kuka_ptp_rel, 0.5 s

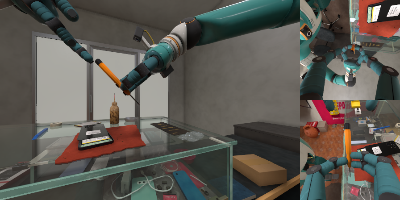R joints 115 77 -96 114 147 -42 40, 412 -59 133, 2 75 -67, 100 -4 -1, 5, tips 0 -13 129, 12 9 131, -12 9 130. L joints 113 63 -77 93 -33 70 48, 415 17 217, -19 -68 -71, 98 -13 -14, 68, tips 0 42 146, 12 -28 152, -12 -58 147. Torso joints 483. Base. Head -22 0. Camera 191 -35 112, 92 -38 0, -38 -92 0

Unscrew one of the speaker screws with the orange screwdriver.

R: GRIP(0.0)
R: SET_thumb({thumb_x 0.0, thumb_y 0.2, thumb_z 1.1})
R: SET_middle({middle_x 0.0, middle_y -0.3, middle_z -1.3})
L: PTP_REL {A1 0.08, A2 -0.15, A3 -0.02, A4 -0.06, A5 -0.06, A6 0.01, A7 0.17}
L: GRIP(91.9)
L: SET_thumb({thumb_x 0.0, thumb_y 14.9, thumb_z 3.0})
L: SET_index({index_x 0.0, index_y -22.5, index_z 1.0})
L: SET_middle({middle_x 0.0, middle_y -7.8, middle_z 1.1})
